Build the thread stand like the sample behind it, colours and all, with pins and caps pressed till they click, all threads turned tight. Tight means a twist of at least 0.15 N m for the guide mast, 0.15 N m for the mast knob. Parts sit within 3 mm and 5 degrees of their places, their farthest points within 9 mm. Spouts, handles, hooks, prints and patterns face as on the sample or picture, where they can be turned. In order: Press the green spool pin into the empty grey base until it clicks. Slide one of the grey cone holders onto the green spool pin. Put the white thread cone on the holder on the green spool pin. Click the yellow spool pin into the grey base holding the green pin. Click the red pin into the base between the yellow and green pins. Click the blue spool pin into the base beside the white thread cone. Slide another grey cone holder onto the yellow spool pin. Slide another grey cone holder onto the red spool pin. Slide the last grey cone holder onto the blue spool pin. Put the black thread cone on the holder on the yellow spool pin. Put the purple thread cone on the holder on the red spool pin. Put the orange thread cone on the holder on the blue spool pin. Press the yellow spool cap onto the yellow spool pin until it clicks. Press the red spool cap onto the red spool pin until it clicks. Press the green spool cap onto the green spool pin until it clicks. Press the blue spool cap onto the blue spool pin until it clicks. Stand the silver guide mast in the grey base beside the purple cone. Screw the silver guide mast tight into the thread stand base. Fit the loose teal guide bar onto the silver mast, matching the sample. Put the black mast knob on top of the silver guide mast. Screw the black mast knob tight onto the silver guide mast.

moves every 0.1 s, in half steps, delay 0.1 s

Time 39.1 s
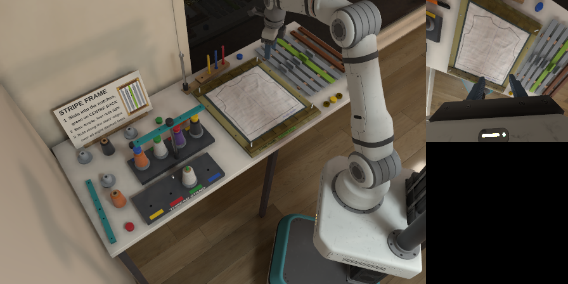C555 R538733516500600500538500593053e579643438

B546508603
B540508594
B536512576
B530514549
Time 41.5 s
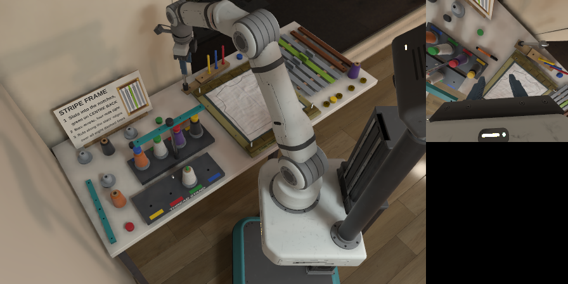C555 R471733505500600500523500597053e523643434

B509492474
R501498498
hold
R498500499
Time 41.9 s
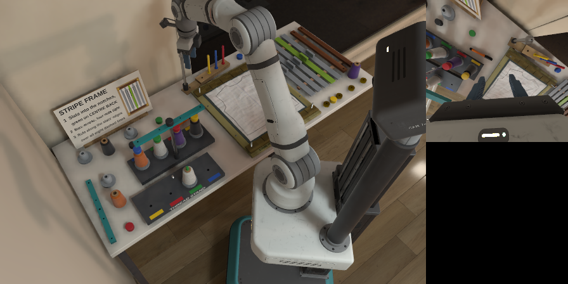C555 R473733508500600500528500596053e522643435

hold
hold
hold
B500500500
R500504500
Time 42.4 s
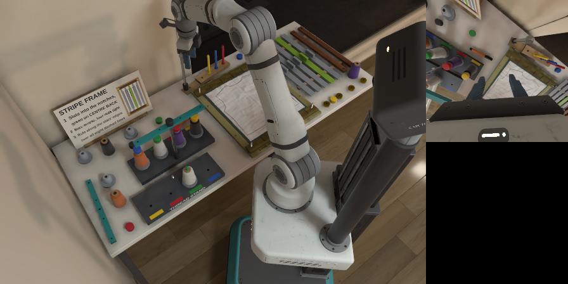C555 R473733508500600500527500596053e522643435

R500518500e500518500
R500536500e500536500
R500548500e500544500
R500548500e499542502
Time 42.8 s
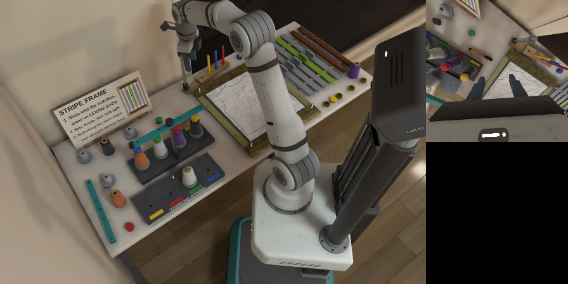C555 R473738508500600500527500596053e522647435

R500542500e500540500
R500536500e501540498
R500524500e503536497
hold
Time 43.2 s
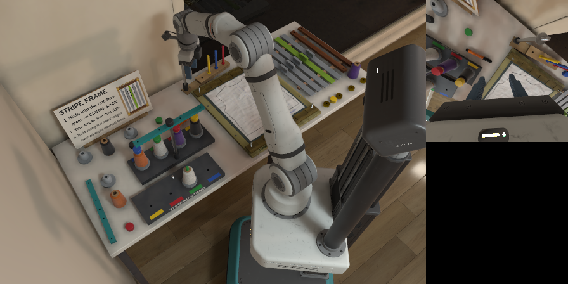C555 R473748508500600500527500596053e522658435

hold
hold
hold
hold
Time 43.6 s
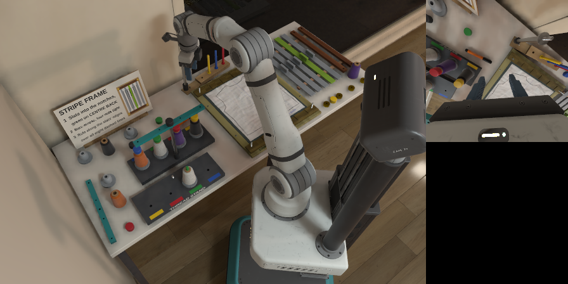C555 R473748508500600500527500596053e522659435

R505502509500500500478
R508506523
R512514544
R518522564
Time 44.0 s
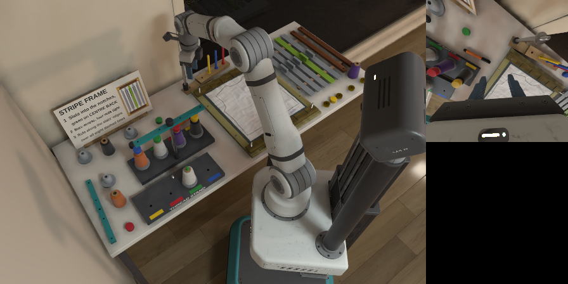C555 R474749510500600500528500596043e522659437

R524526578
R527526588500502500500
R528526592
R528528592
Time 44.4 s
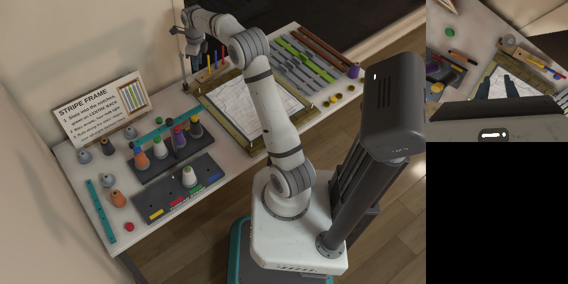C555 R480755529500600500528500596031e521672452

R527526590
R527524588
R524522576
R520520563500502500500
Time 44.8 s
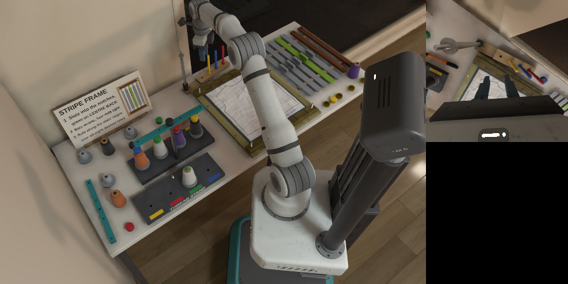C555 R486760548500600499528500596031e522688466

R512514544
R508514527
R503514512
R501516504
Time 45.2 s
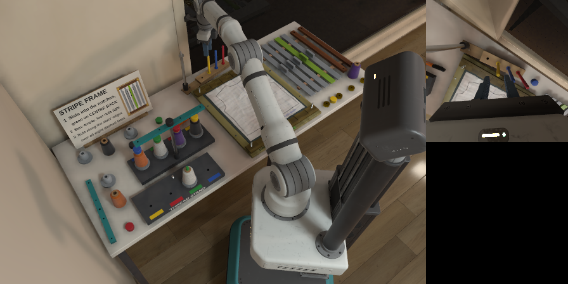C555 R488763557500600499529501596031e522696471

hold
hold
hold
hold
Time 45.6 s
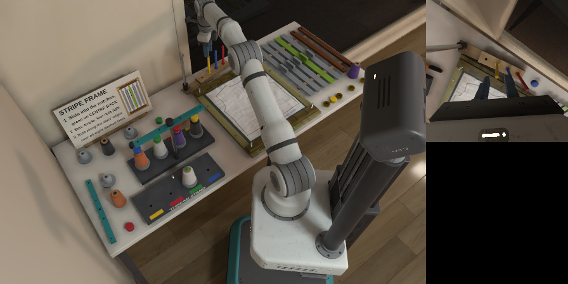C555 R488765557500600499529500596031e522697471

R500500500
hold
R500502500
R500512500
R500526500501500502500
R500538500
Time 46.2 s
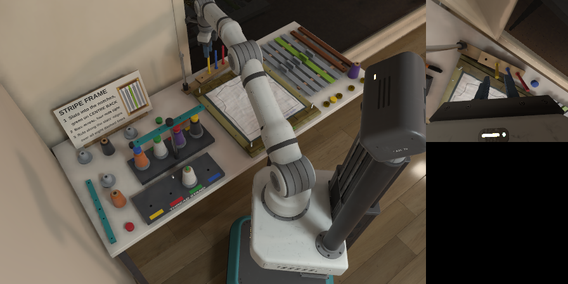C555 R488767557500600500529500596031e522697471

R500544500
R500538500
R499528498
R500512500
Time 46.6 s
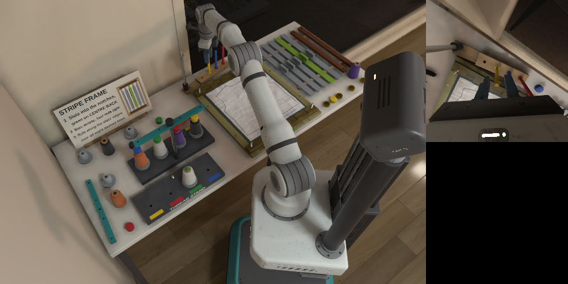C555 R488776557500600500529500596031e522699472

hold
R500500500
R500500500502500499468
R500498500
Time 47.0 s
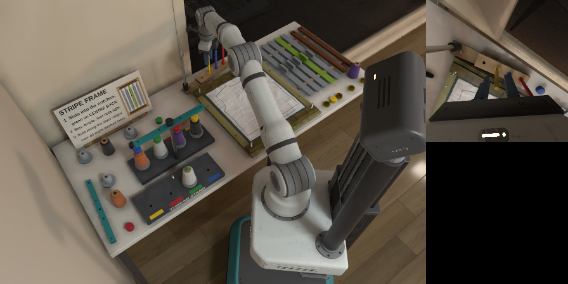C555 R488777557500600500529500596031e522700472

R500498500500500500500
hold
hold
hold
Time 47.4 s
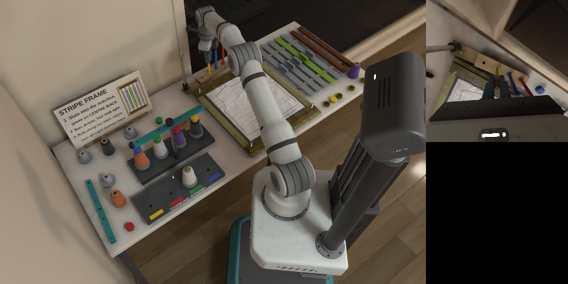C555 R488777557500600500529500596009e522699472

hold
R500488500
R499476498
R502472493
